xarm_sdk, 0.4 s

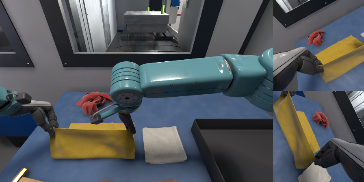R 477 18 112, -20 -24 -95, 91 31 -27, 0, tips 10 41 124, 21 44 123, 7 54 128. L 473 280 114, -26 -26 -93, -96 -7 29, 0, tips 15 -43 125, 22 -53 126, 5 -50 125. Base. Head 0 36. Camera 204 0 468, 81 0 -58, 0 -100 0
right.set_servo_cartesian([476.9, 18.1, 112.1, -164.1, 9.2, 111.4])
right.set_gripper_position(0)
right.move_thumb(9.7, 40.6, 124.0)
right.move_index(20.7, 43.9, 123.4)
right.move_middle(7.0, 53.6, 128.0)
left.set_servo_cartesian([472.6, 279.7, 114.3, 162.8, -13.5, -81.7])
left.set_gripper_position(0)
left.move_thumb(14.8, -42.8, 124.7)
left.move_index(21.5, -52.7, 126.2)
left.move_middle(5.3, -49.7, 124.6)
base.move(0.0, 0.0, 0.0)
head.move(-0.1, 35.6)

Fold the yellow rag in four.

right.set_servo_cartesian([517.4, 19.0, 89.8, -162.1, 7.4, 114.6])
right.move_thumb(19.0, 71.3, 109.4)
right.move_index(18.3, 28.7, 114.8)
right.move_middle(4.8, 37.7, 119.8)
left.set_servo_cartesian([510.5, 282.8, 91.8, 164.8, -11.5, -79.0])
left.set_gripper_position(4)
left.move_thumb(19.0, -73.8, 109.3)
left.move_index(18.5, -31.2, 115.9)
left.move_middle(4.8, -40.8, 119.3)
base.move(-0.1, 0.0, 0.0)
